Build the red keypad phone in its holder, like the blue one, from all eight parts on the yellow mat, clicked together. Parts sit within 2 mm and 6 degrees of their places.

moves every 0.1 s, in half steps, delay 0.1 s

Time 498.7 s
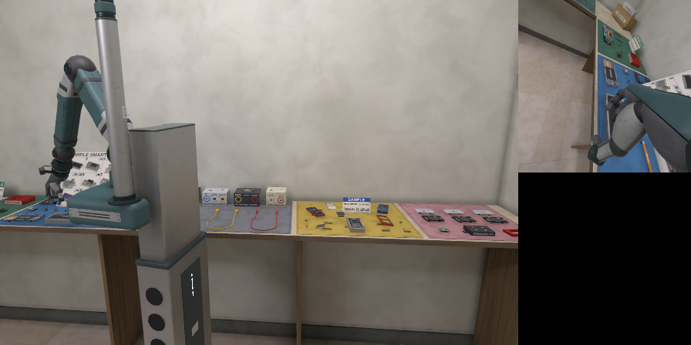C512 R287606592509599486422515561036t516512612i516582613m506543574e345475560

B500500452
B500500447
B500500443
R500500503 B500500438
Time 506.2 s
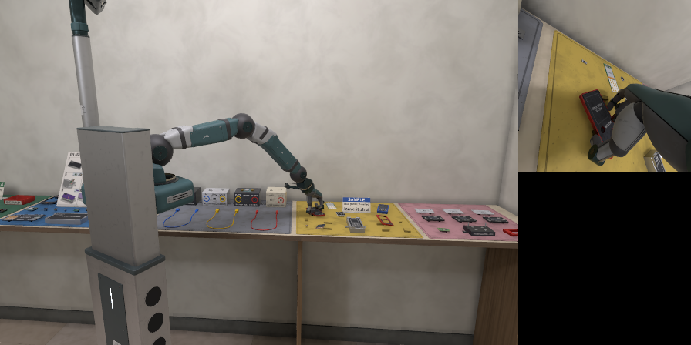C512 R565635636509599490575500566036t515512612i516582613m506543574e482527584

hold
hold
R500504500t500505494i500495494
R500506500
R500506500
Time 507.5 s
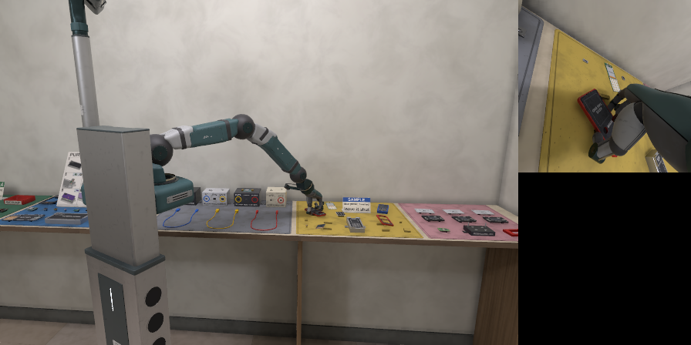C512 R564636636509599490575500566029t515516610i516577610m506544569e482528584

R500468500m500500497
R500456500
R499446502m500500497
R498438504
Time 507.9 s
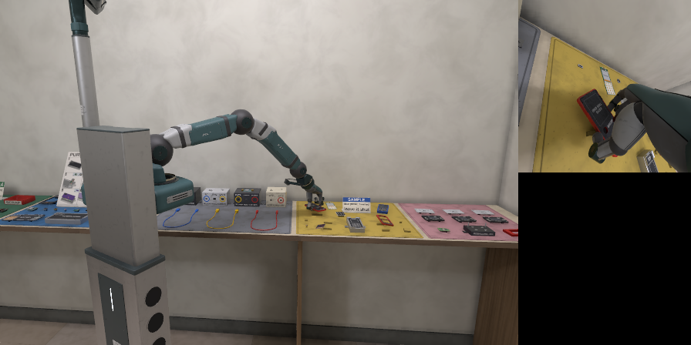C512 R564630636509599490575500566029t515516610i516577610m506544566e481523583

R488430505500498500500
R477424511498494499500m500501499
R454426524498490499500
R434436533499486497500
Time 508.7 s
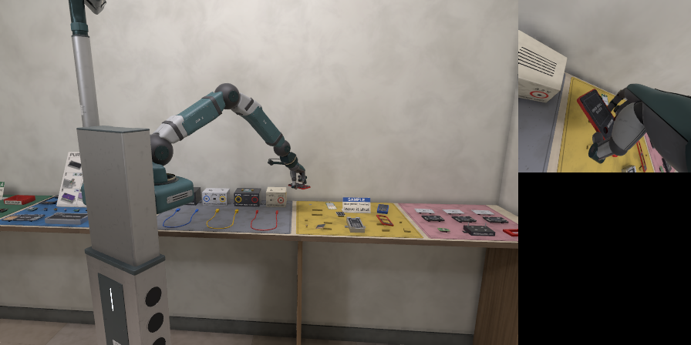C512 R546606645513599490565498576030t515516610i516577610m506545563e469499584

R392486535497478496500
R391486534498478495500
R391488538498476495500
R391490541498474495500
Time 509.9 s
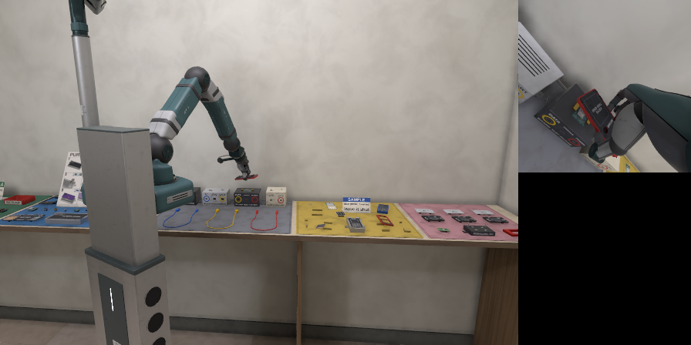C512 R483601670529596500516495599030t515516610i516577610m506545563e440482593

R389496533501470494500
R386496529501470494500
R386496525501470494500
R384496520501470494500
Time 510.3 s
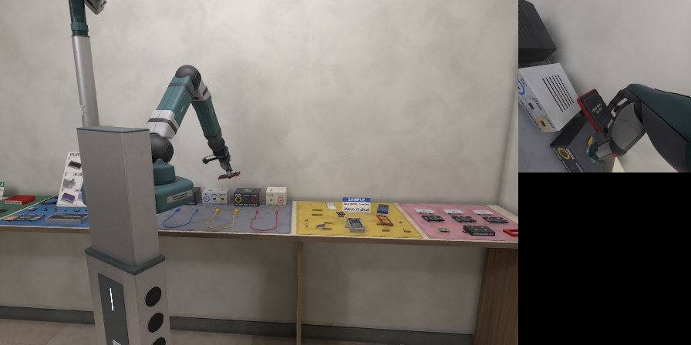C512 R461600678534594507494494600030t515516610i516577610m506545563e430481595

R384496515504470493500
R385496511504472493500
R385496506503472495500
R383496501503470495500
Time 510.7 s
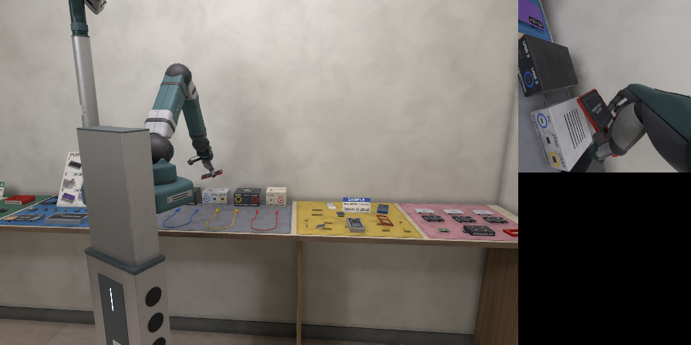C512 R438599681537592516473494596030t515516610i516577610m506545563e421479595

R383496496504470493500
R384496490504470493500
R386496486504470493500
R386496482504470493500
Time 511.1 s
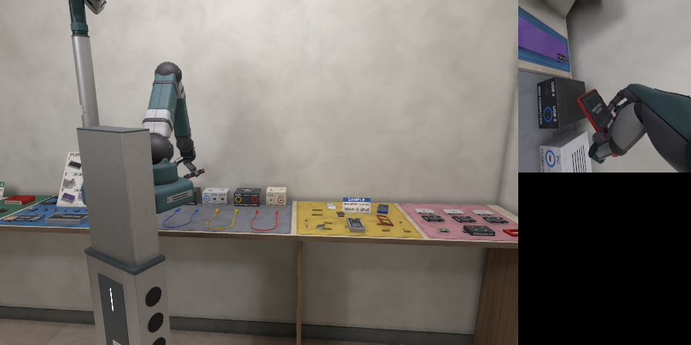C512 R412598681537589527451494587030t515516610i516577610m506545563e412478595

R386496478505470494500
R386496473505470494500
R388496468505470496500
R391496462505470496500
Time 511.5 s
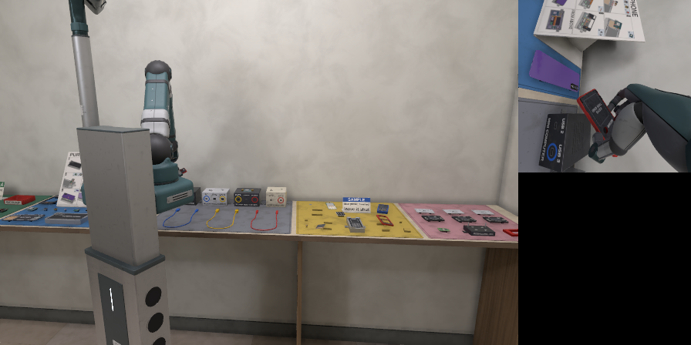C512 R393597677535586537435494576030t515516610i516577610m506545563e403476592

R391496458505470494500
R393496454505468494500
R396496449507468495500
R398496445506470496500
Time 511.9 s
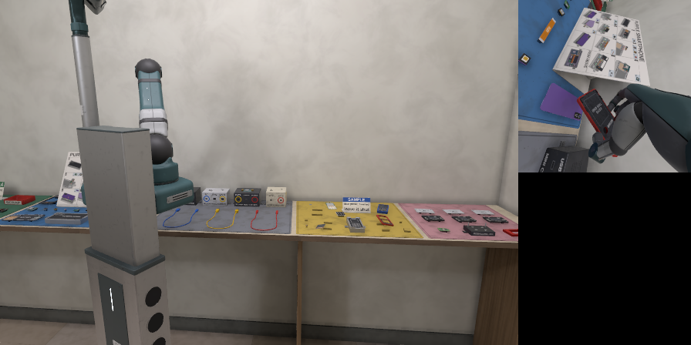C512 R368596668529583548418495557030t515516610i516577610m506545563e394475589

R400496440506470496500
R403496435507468495500
R409498429507468495500
R414502422508468497500
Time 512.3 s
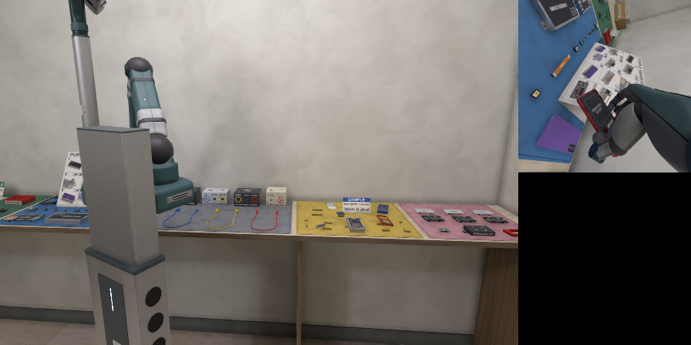C512 R349595656520579558407496538030t515516610i516577610m506545563e387474584

R422506415508468497500
R430510408508468497500
R438512406508470497500
R446514403508470497500
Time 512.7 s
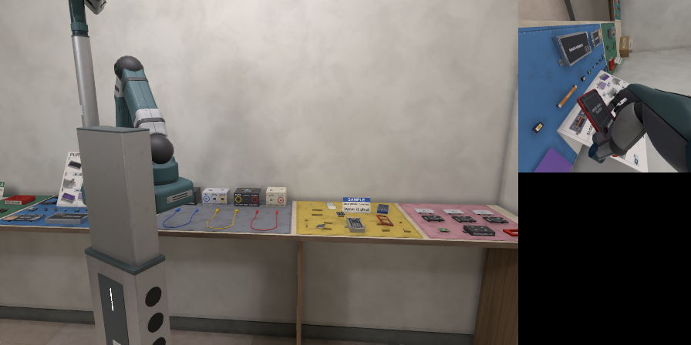C512 R333596640508575566401497516030t515516610i516577610m506545563e380473578

R455514407508472497500
R464514416505474498500
R472512432505480498500
R479508449503484499500
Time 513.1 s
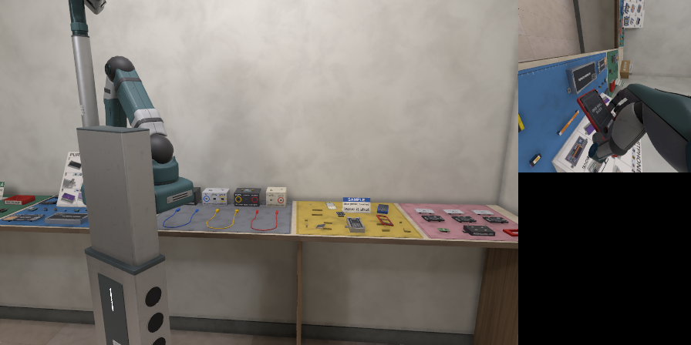C512 R325599622497571570400498497030t515516610i516577610m506545563e374474574

R489504469
hold
hold
R500500500
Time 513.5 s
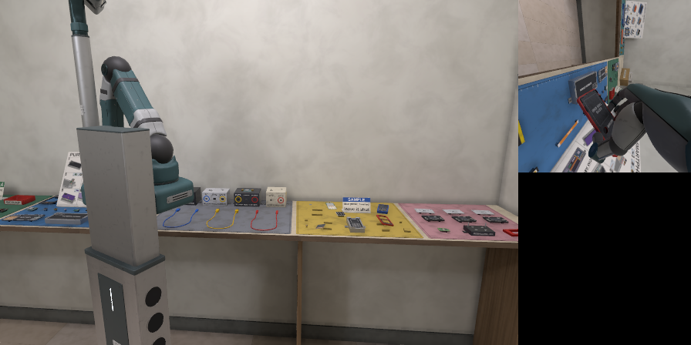C512 R323600617493570571400499492030t515516610i516577610m506545563e371475572

B500500499
B500500495
B500500487
B500500477
R502500501 B501500467
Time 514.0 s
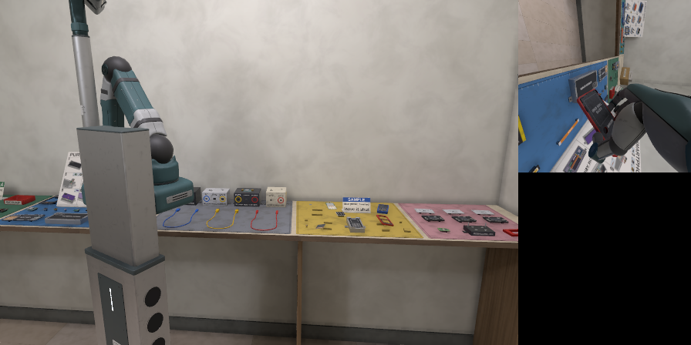C512 R324600618494570571400498494030t515516610i516577610m506545563e372475572

B501500458
B501500449
R502500501 B501500441
B501500435
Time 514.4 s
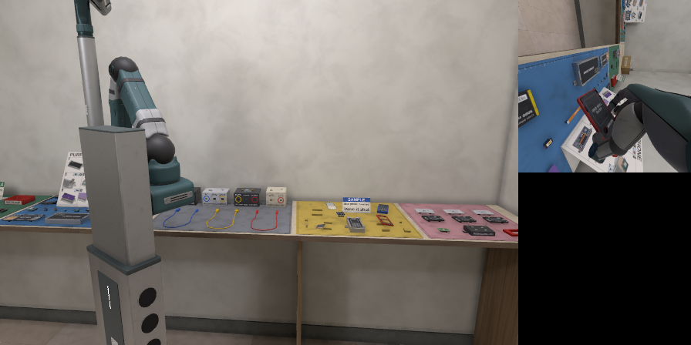C512 R335600627503570571400498505030t515516610i516577610m506545563e377475576

B501500429
B501500424
B501500419
R502498500 B501500416
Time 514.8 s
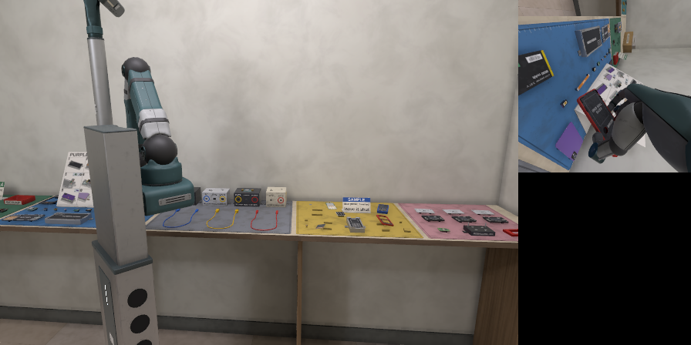C512 R356600639517570569403499525030t515516610i516577610m506545563e387475580

B502500414
B502500413
R502500500 B501500414
B501500415
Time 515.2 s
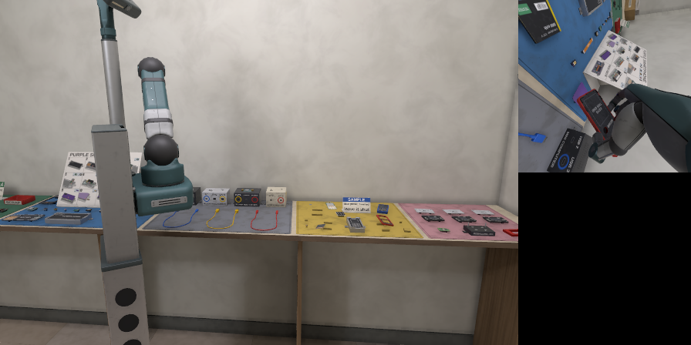C512 R385599647533570563412499548030t515516610i516577610m506545563e401474582

B501500418
B502500422
B501500426
B501500432
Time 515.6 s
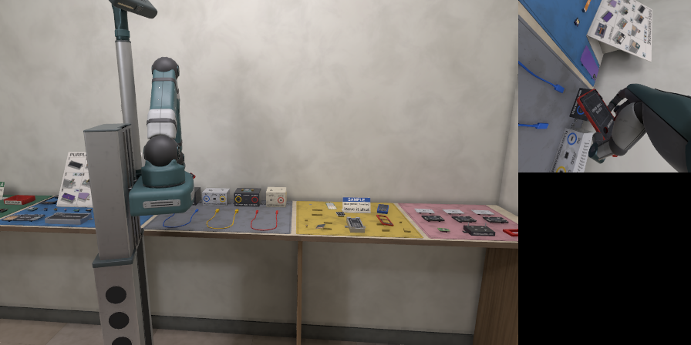C512 R414600648547570553426499567030t515516610i516577610m506545563e414475581

B501500439
B501500447
R500500500 B501500454
B501500463
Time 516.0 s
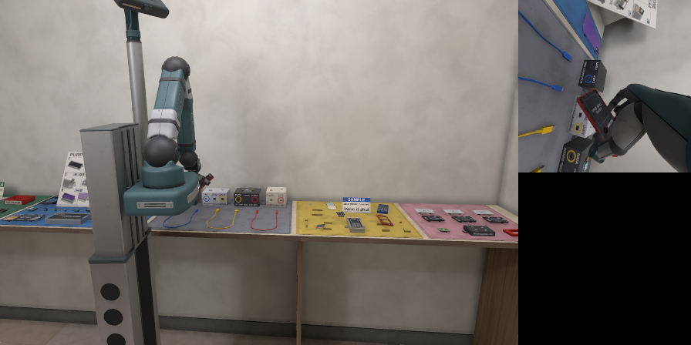C512 R435600644556570544439499579030t515516610i516577610m506545563e424475579

B501500473
R500500500 B500500483
R497500499t502508498 B500500492
B502500498
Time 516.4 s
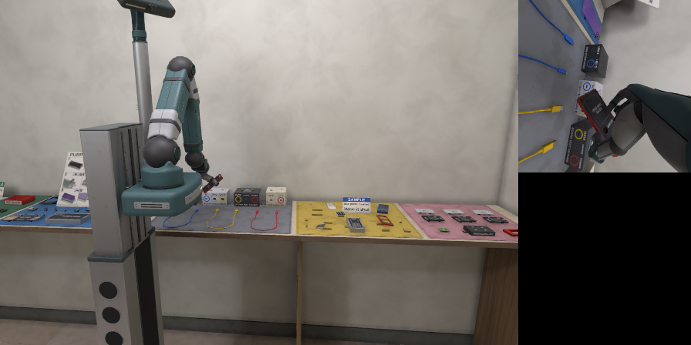C512 R445600641559570539446498584030t515516610i516577610m506545563e428475577

B506500501
B511500501
B516500500
B521500500
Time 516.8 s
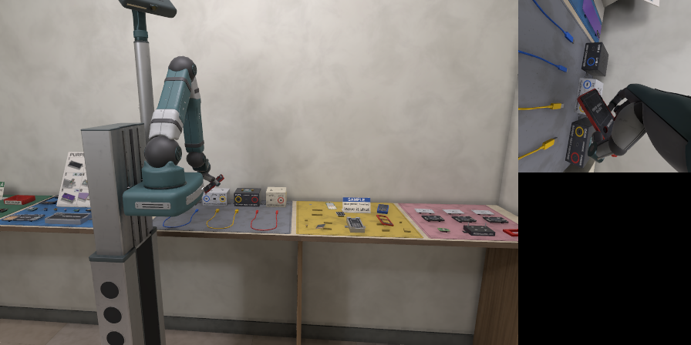C512 R447600641559570539446498584030t517516610i516577610m506545563e430475577

B526500500
B530500500
B534500499
B539500499
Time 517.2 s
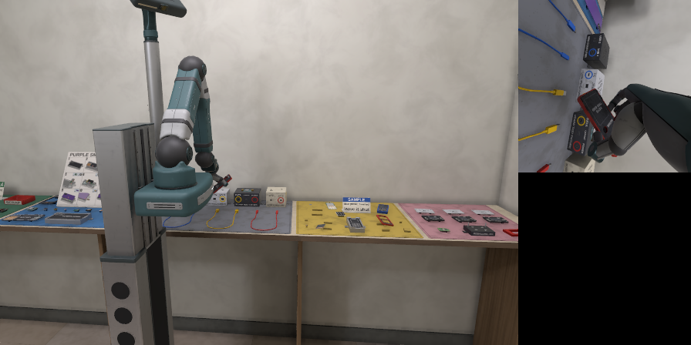C512 R457600640559570539446498584030t517516610i516577610m506545563e440475576

B544500499
B548500500
B551500500
B555500500
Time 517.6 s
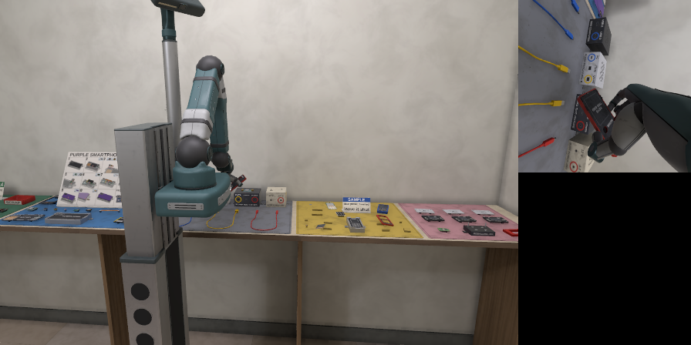C512 R475600638559570539446498584030t517516610i516577610m506545563e458475574

B558500500
B562500500
B565500500
B568500500
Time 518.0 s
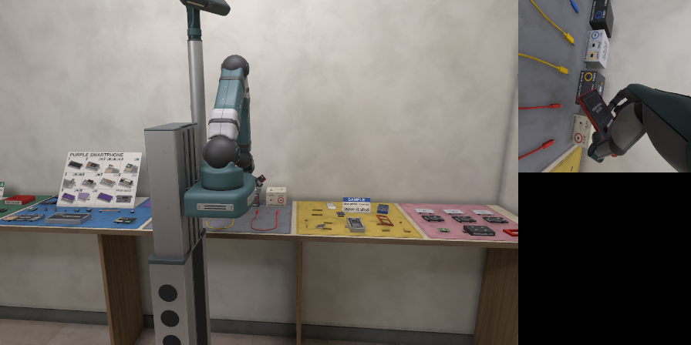C512 R498600636559570539446498584030t517516610i516577610m506545563e481475572

B570500500
Rt499508498 B572500499
B575500499
B576500500
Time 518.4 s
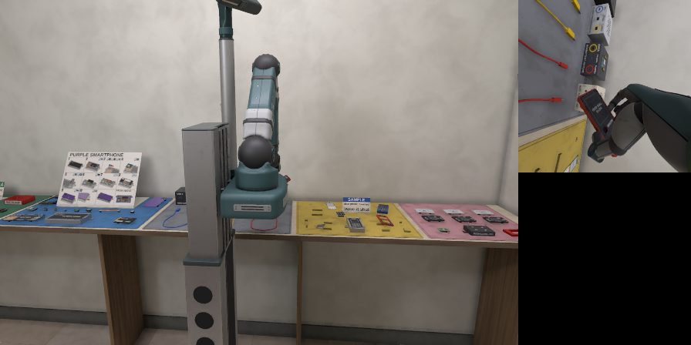C512 R523600633559570539446498584030t517516610i516577610m506545563e510475569

B577500500
B578500500
B579500500
B580500500
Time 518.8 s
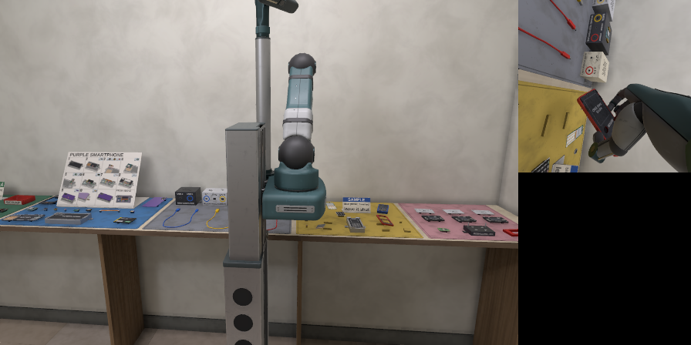C512 R558600630559570539446498584029t515517609i516577610m506545563e541475565

B580500500
B580500499
B579500500
B579500500
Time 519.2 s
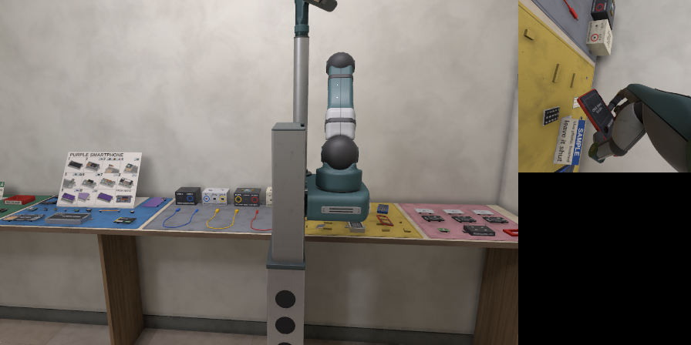C512 R587600627559570539446498584029t515517609i516577610m506545563e574475562

B577500500
B576500499
B574500499
B573500500
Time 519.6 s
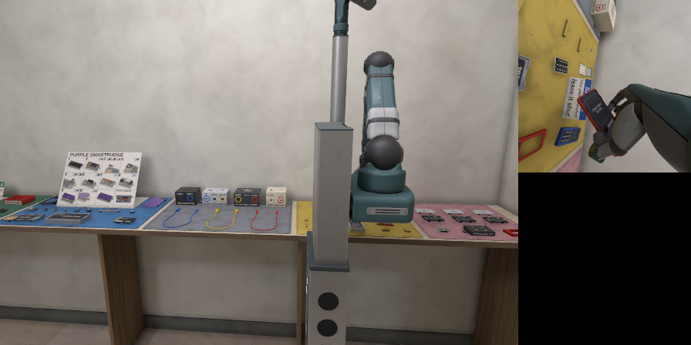C512 R623600623559570539446498584029t515517609i516577610m506545563e606475559

B570500500
B568500500
B565500500
B562500500
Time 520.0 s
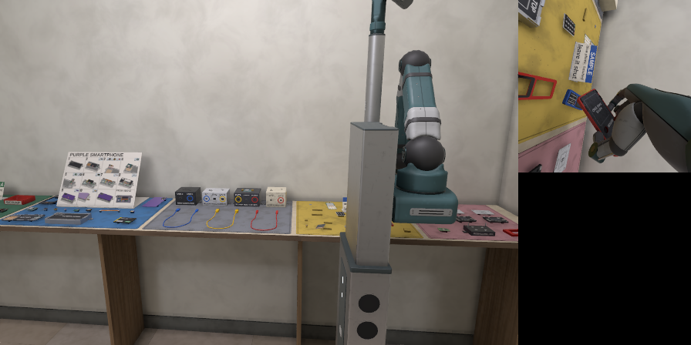C512 R652600620559570539446498584029t515517609i516577610m506545563e635475556

B559500500
B555500500
B551500500
B547500500
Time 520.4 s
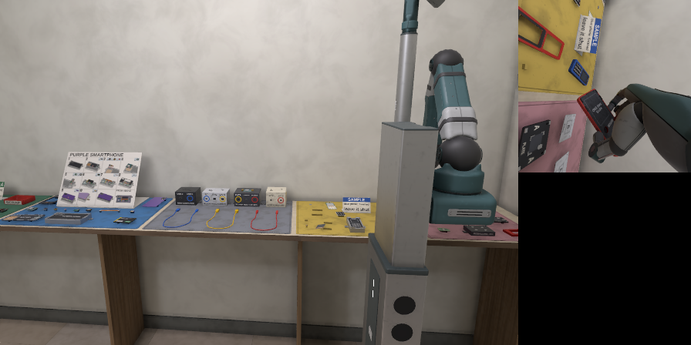C512 R674600618559570539446498584029t515517609i516577610m506545563e660475553

B544500499
B539500500
B535500500
B530500500
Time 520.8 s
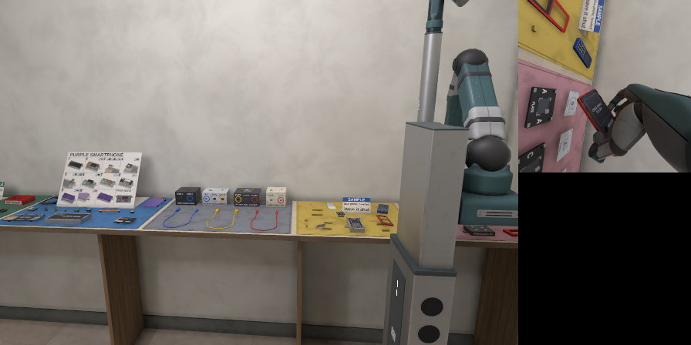C512 R695600615559570539446498584029t515517609i516577610m506545563e678475551

B526500500
B521500500
B516500500
B511500500
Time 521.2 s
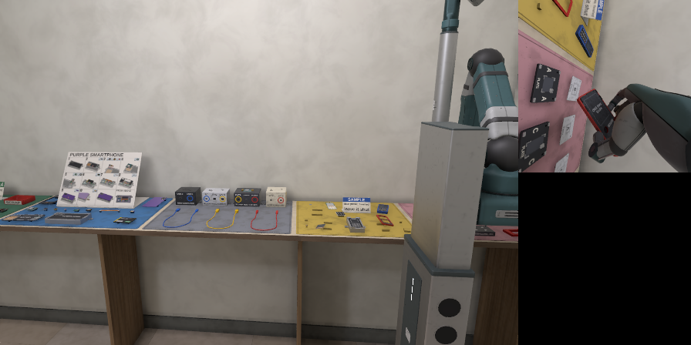C512 R706600614559570539446498584029t515517609i516577610m506545563e689475550

Rt501507500 B506500500
hold
hold
Rt501508498i501493497
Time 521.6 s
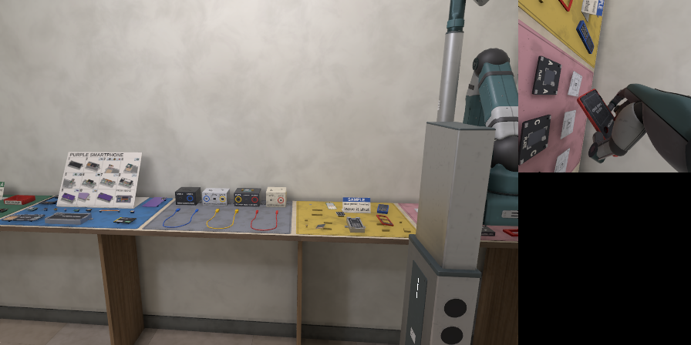C512 R709600614559570539446498584030t515516610i516577610m506545563e692475550

hold
hold
B500500502
B500500508
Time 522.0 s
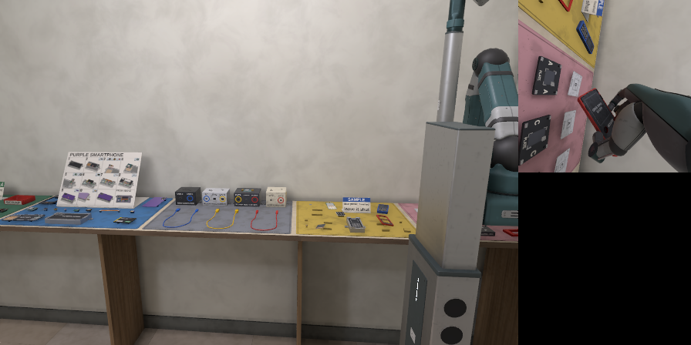C512 R709600614559570539446498584029t516516609i516577609m506545563e692475550

B500500517
B500500528
R498500501 B500500537
B500500546
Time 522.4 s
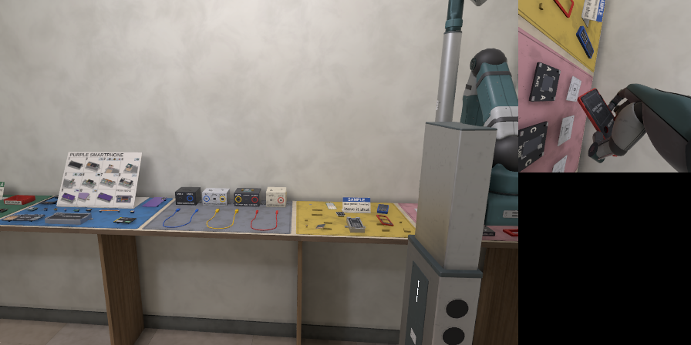C512 R706600615558570541444498583029t516516609i516577609m506545563e690475551

B500500555
B500500563
R497498499 B500500569
B500500574
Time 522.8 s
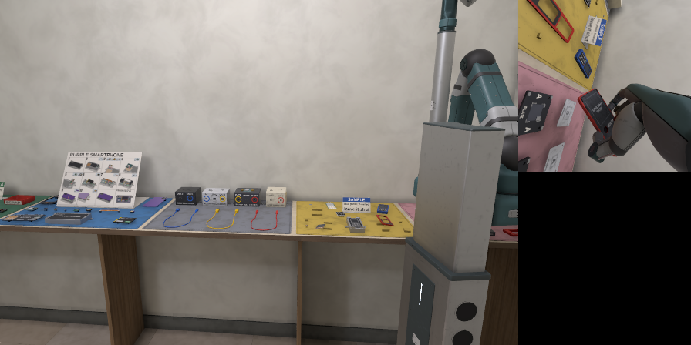C512 R690600619552570548433498574029t516517609i516577609m506545563e682475554

B500500579
B500500582
B500500585
B500500586
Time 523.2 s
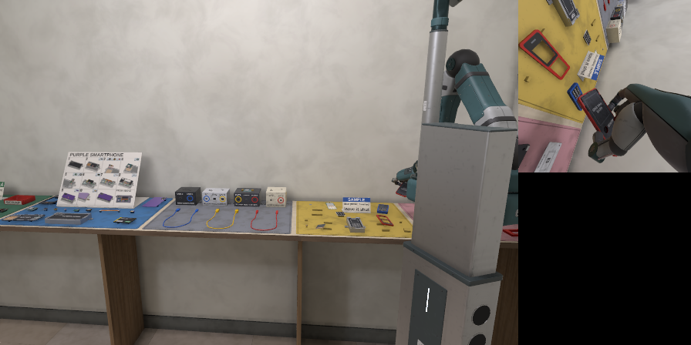C512 R660600621538570560417498555029t516517609i516577609m506545563e670475555

B500500586
B500500585
B500500582
B500500579
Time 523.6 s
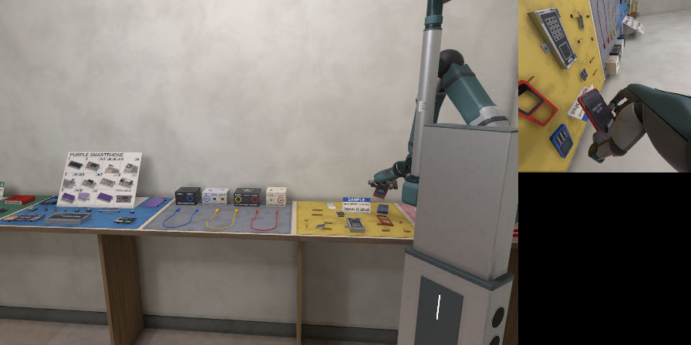C512 R631600616523570567406498534029t516517609i516577609m506545563e657475554

B500500574
B500500569
B500500561
B500500554
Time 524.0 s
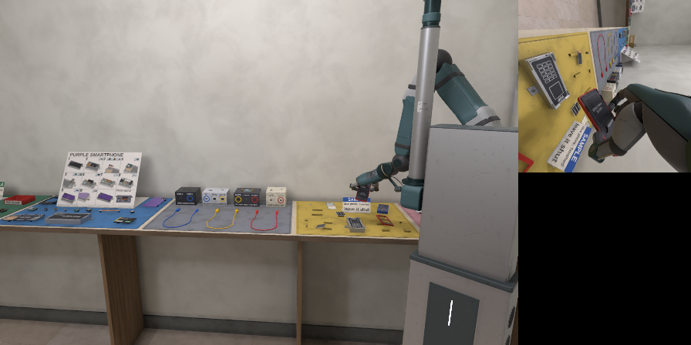C512 R608600605508570571401498513029t516517609i516577609m506545563e646475551

B500500545
B500500537
R502500501 B500500526
B500500517
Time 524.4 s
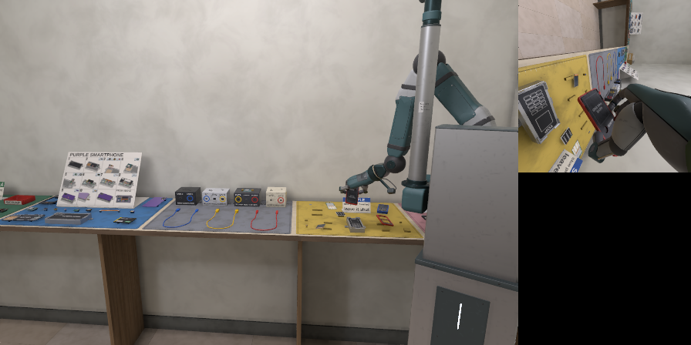C512 R594600596498570571400498499029t516517609i516577609m506545563e640475547

R502500501
hold
hold
R504516502502500501500 B500500500
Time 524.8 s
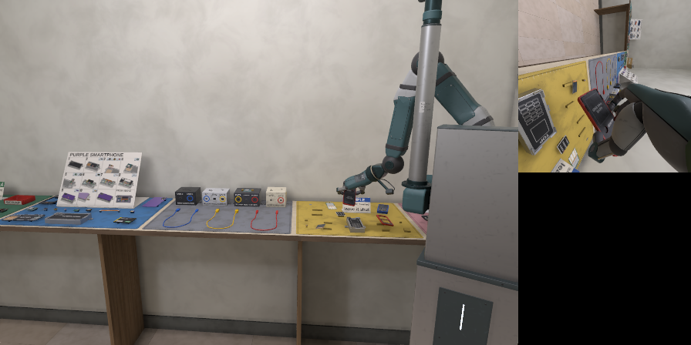C512 R592600594496570571400498496029t516517609i516577609m506545563e638475547

R505534503
R506548505504500500500
R507554508506500501500
R508552506506500501500
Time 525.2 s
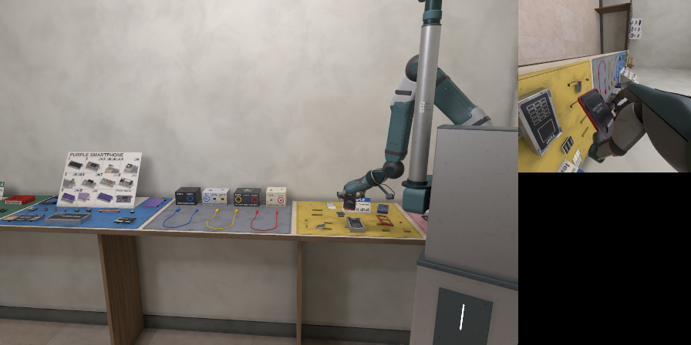C512 R592605594496569572400498496029t516517609i516577609m506545563e634479551

R507544503504500500500
R504532502
R504522502
hold
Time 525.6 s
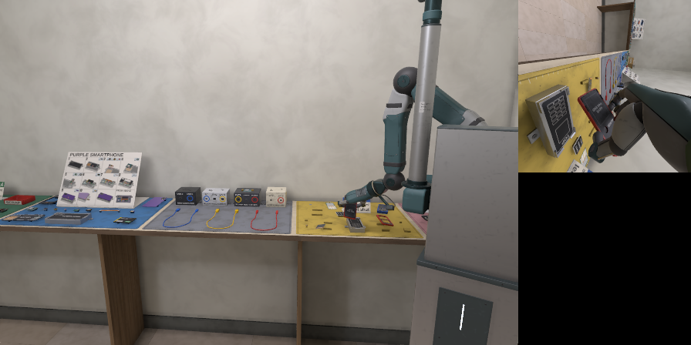C512 R594615596496567574400498496029t516517609i516577609m506545563e628489557

hold
R500500500
hold
hold
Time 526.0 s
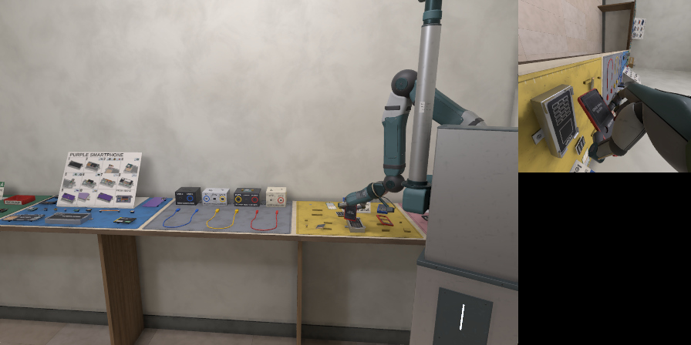C512 R594616596496567574400498496029t516517609i516577609m506545563e627490558

hold
hold
R508502493507496499500
R515506487512492497500
R521510483515492496500
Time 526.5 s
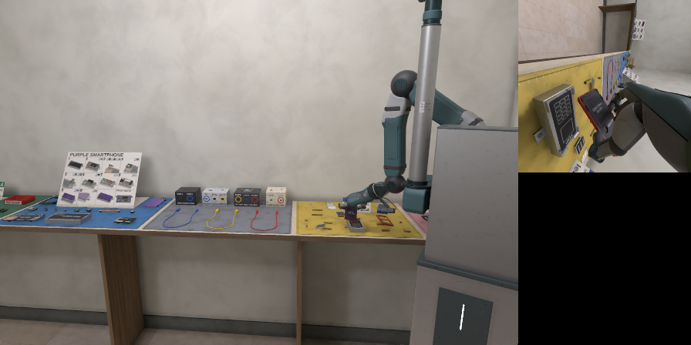C512 R594616596496566575400499495029t516517609i516577609m506545563e627491559

R521510483512492497500
R517508486510494498500
R511506490508496497500
R506504496
